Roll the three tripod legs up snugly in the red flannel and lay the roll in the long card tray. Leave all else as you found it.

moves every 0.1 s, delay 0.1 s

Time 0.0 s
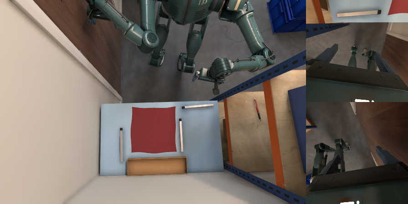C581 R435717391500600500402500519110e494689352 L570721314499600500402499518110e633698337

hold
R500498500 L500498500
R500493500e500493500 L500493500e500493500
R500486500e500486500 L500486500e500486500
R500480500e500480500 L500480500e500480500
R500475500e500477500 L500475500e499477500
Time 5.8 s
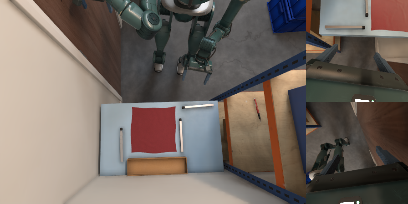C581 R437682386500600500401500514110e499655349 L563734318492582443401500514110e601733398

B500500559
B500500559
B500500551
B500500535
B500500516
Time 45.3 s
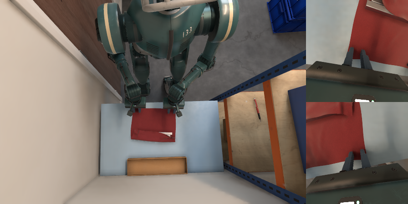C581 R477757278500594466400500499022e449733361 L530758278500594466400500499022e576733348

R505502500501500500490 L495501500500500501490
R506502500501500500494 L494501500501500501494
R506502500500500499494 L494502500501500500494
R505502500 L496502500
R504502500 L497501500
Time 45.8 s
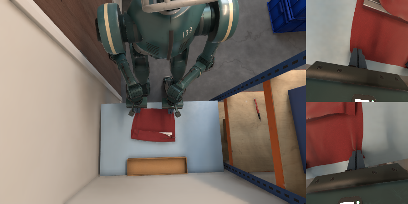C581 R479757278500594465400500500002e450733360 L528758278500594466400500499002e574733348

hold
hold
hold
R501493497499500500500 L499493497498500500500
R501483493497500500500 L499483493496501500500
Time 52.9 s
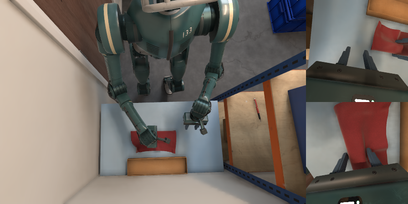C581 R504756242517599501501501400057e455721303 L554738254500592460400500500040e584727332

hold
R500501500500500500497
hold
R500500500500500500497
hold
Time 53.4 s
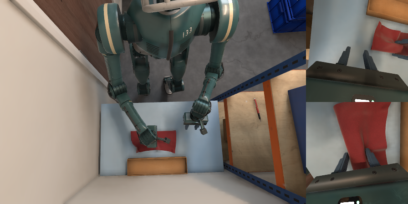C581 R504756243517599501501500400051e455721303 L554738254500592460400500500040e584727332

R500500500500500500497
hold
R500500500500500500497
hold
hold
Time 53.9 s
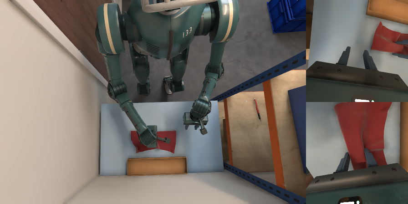C581 R504756242517598500501500400045e455721303 L554738255500592460400500500040e584727332

hold
hold
hold
hold
hold
hold
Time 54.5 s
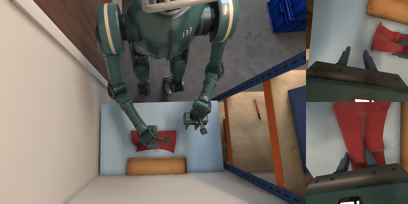C581 R504756243517599501501500400045e455721303 L554738254500592460400500500040e584727332

R500492500
R500484499
R500475498
R501472495
R505478484
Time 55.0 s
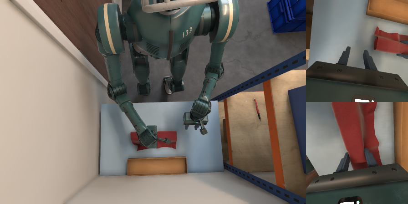C581 R504749242517599500501500400044e455720302 L554738254500592460400500500040e584727332

R509488472501499500500
R510496467501498500500
R509499470500498500500
R505500482499499500497
hold
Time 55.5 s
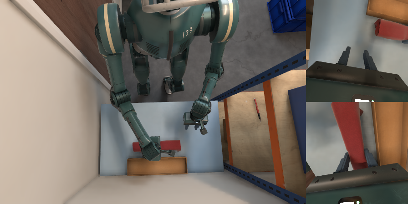C581 R508744228517598502503501400044e462709290 L554738254500592460400500500040e584727332

hold
hold
hold
hold
hold
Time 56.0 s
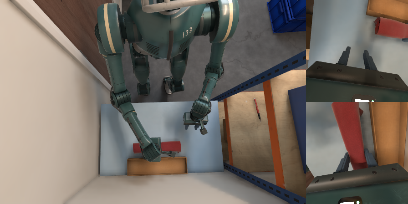C581 R508744228517598501503500400044e462709290 L554738254500592460400500500040e584727332

hold
R500504488
R501508476
R501508470
R501506469
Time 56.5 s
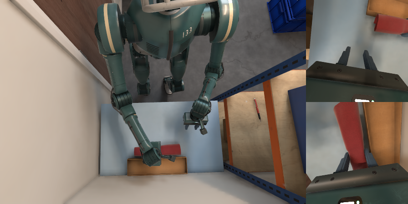C581 R509746221517598501503501400044e464706287 L554738254500592460400500500040e584727332

R502503469
R501501470
R501499475494500500500
R501497480487500500500
R500499485484500499500
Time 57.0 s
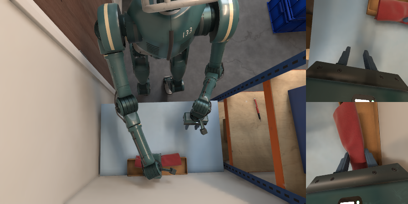C581 R509747206517598493504492400044e471692279 L554738254500592460400500500040e584727332

R500501488486500499500
R501504491489501499500
R501506493491501500500
R500508494493500500500
R500509495494500499500
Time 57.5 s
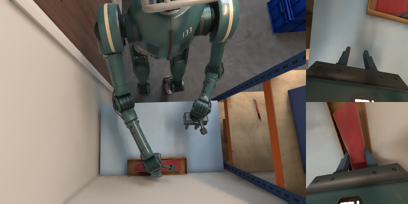C581 R509749201518595475503474403044e467699283 L554738254500592460400500500040e584727332

R500509496496500499500
R500509498497500500500
R500506498
hold
hold
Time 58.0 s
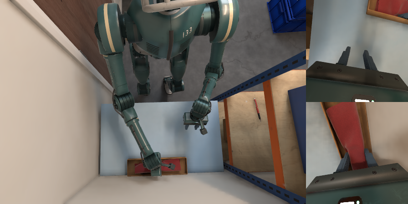C581 R509753200518593469503468405044e467701284 L554738255500592460400500500040e584727332

hold
hold
R500500500499500500511
hold
R500500500500500500500
hold
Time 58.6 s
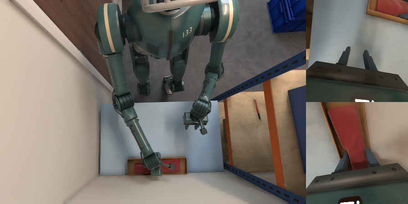C581 R509753199518593469503468405054e466701284 L554738255500592460400500500040e584727332

hold
R499497502
R497490504
R496480508501500500500
R496473513
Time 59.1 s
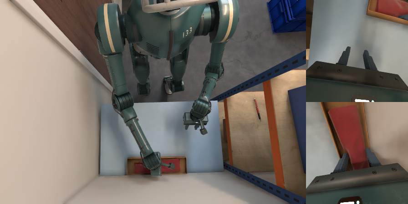C581 R509751200518593469503468405054e465702285 L554738254500592460400500500040e584727332

R497475526505500500500
R498481541509500500500
R500485552512500500500
R501487556514500501500e498517515
R502489554514500501500e501514514
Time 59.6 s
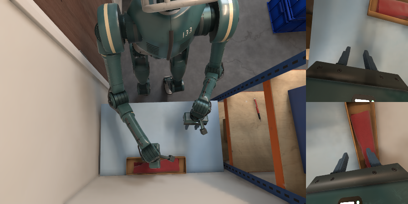C581 R507740217518596479503478402055e459709289 L554738254500592460400500500040e584727332

R502490548513500500500e501512512
R501493534509500500500
R501497516
hold
hold
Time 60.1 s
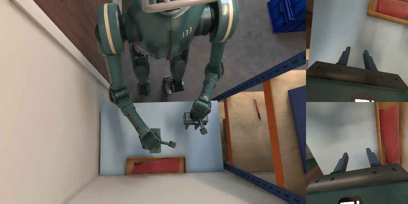C581 R508735237518598495503495400055e459714295 L554738255500592460400500500040e584727332

R499501498501500499500
R491503491501500493500
R481505482501500487500
R473507474502500482500
R470507471503500478500
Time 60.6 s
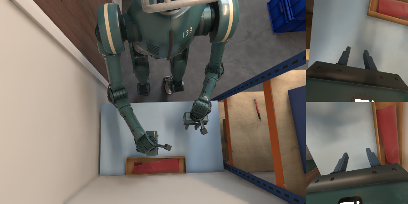C581 R504736233527596497503496400055e456714295 L554738255500592460400500500040e584727332

R469507470502501477500
R470506471502501479500
R474504475502501482500
R479503480501501486500
R488502489500500492500
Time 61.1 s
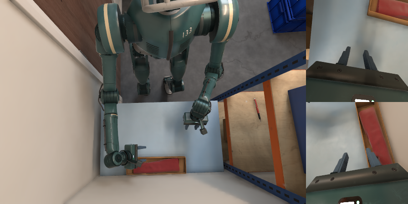C581 R488740217563577501501501400055e447709290 L554738254500592460400500500040e584727332

hold
hold
hold
hold
hold
R508497512500500505500
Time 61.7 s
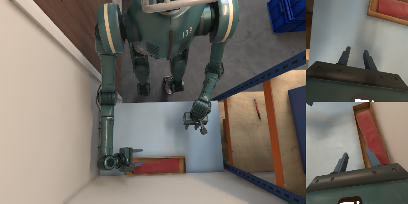C581 R486740215567575501501501400055e446708290 L554738254500592460400500500040e584727332

R516493526500500510500
R522490535500500513500
R524489538500500515500
R523490536500500514500e502509511
R520491531500500512500e495503505
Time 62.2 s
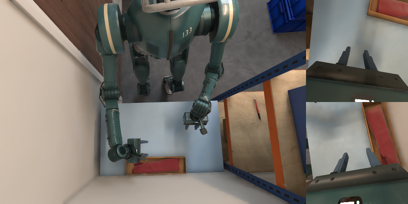C581 R494736229552585501501500400055e448716297 L554738254500592460400500500040e584727332

R511495519e494499501
R504499507501500502500
hold
hold
hold
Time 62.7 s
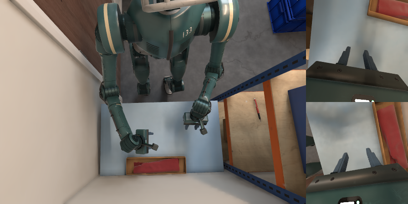C581 R499734237542591501500501400055e446716298 L554738254500592460400500500040e584727332

hold
hold
hold
hold
hold
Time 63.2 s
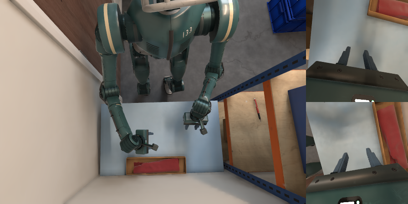C581 R499734237542591501501501400055e446716298 L554738254500592460400500500040e584727332

hold
hold
hold
hold
hold
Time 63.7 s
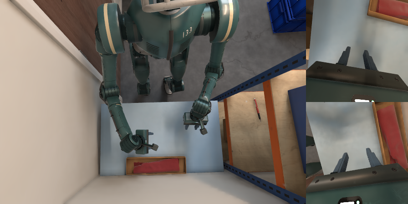C581 R499734237542591501501501400055e446716298 L554738254500592460400500500040e584727332

done
